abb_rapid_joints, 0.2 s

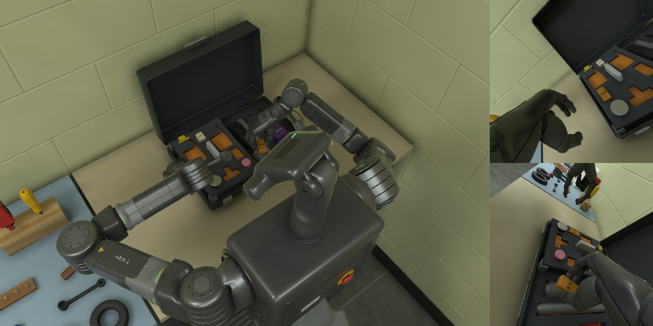R joints 27 41 -17 104 74 -87 -39, 428 -236 95, -1 -1 -100, 38 93 -2, 21, tips 15 28 124, 23 64 125, 6 64 126, -10 43 56, -22 42 51. L joints 76 31 -84 125 41 -96 89, 405 57 152, 0 0 -100, -100 -1 0, 38, tips 15 -20 124, 24 -73 125, 7 -73 125, -10 -40 65, -21 -39 60. Torso joints 352. Base. Camera -258 328 1268, 46 -33 -82, -59 -81 0
T_ROB_R: MoveAbsJ [27.2,41.4,-16.9,104.1,74.0,-87.2,-38.8], vmax, fine, tool0;
T_ROB_R: g_MoveTo 20.7;
T_ROB_R: Set_thumb [15.4,28.5,124.4];
T_ROB_R: Set_index [23.3,64.5,125.2];
T_ROB_R: Set_middle [6.1,63.7,125.6];
T_ROB_R: Set_ring [-10.1,43.3,55.9];
T_ROB_R: Set_little [-21.8,41.5,51.2];
T_ROB_L: MoveAbsJ [75.8,30.8,-84.4,124.9,41.1,-96.5,89.3], vmax, fine, tool0;
T_ROB_L: g_MoveTo 38.1;
T_ROB_L: Set_thumb [15.0,-19.9,124.1];
T_ROB_L: Set_index [23.5,-73.2,125.5];
T_ROB_L: Set_middle [6.6,-72.9,124.9];
T_ROB_L: Set_ring [-9.6,-40.1,65.5];
T_ROB_L: Set_little [-21.3,-39.3,59.6];
Set_torso [352.5];
Set_base [0.0,0.0,0.0];

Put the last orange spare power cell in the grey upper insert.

T_ROB_R: MoveAbsJ [38.3,33.1,-26.0,93.5,76.2,-92.0,-50.8], vmax, fine, tool0;
T_ROB_R: g_MoveTo 5.7;
T_ROB_R: Set_thumb [17.0,48.1,117.5];
T_ROB_R: Set_index [22.8,54.6,122.4];
T_ROB_R: Set_middle [5.6,53.0,121.5];
T_ROB_R: Set_ring [-10.2,43.6,55.7];
T_ROB_R: Set_little [-21.2,40.6,52.0];
T_ROB_L: g_MoveTo 37.6;
T_ROB_L: Set_thumb [14.9,-20.4,124.1];
T_ROB_L: Set_index [24.0,-73.3,125.4];
T_ROB_L: Set_middle [6.6,-72.0,124.9];
T_ROB_L: Set_ring [-9.6,-40.1,65.6];
T_ROB_L: Set_little [-20.7,-39.1,59.3];
Set_base [0.2,0.0,0.0];
